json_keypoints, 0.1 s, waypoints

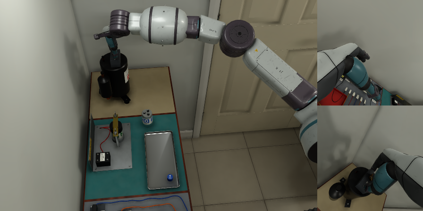R 924 -689 298, 1 1 -100, 35 -94 0, 22, tips 21 27 153, 22 85 155, 9 54 93. L 717 279 424, 47 -77 -44, -79 -59 17, 119, tips 21 13 152, 30 -130 154, 6 -130 154. Base. Camera 717 428 1259, 0 -63 -77, -100 1 -1
{"right": {"points": [922.8, -690.0, 417.9, 917.0, -669.5, 297.9, 931.5, -708.6, 297.8], "thumb": [21.2, 27.3, 153.2], "index": [22.5, 85.0, 154.5], "middle": [8.5, 53.9, 93.3]}, "left": {"points": [660.7, 370.9, 476.7, 662.3, 238.4, 436.0, 772.4, 319.9, 412.3], "thumb": [21.4, 13.5, 151.9], "index": [29.9, -129.6, 153.6], "middle": [5.8, -130.1, 154.5]}, "base": [0.0, 0.0, 0.000]}

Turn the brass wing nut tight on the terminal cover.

{"right": {"points": [917.8, -685.0, 443.9, 909.1, -663.5, 324.0, 927.2, -704.5, 323.7], "thumb": [21.2, 24.3, 153.2], "index": [18.5, 89.0, 153.5], "middle": [8.5, 53.9, 93.4]}, "left": {"points": [660.0, 371.8, 477.4, 661.6, 239.2, 436.8, 771.8, 320.7, 413.1]}, "base": [0.1, 0.0, 0.001]}
